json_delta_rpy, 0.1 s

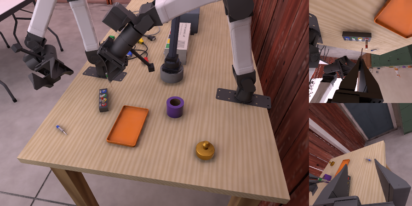R 311 -377 127, 76 59 -28, 45 -78 -44, 75. L 223 -159 123, 33 -63 -70, 93 37 10, 7. Camera 759 202 585, -68 -26 -69, -32 95 -4

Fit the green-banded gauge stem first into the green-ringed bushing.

{"left": {"position": {"x": 0.2, "y": -13.2, "z": -3.7}, "rotation": {"roll": -3.6, "pitch": 0.2, "yaw": -0.4}, "grip": 0.00}}
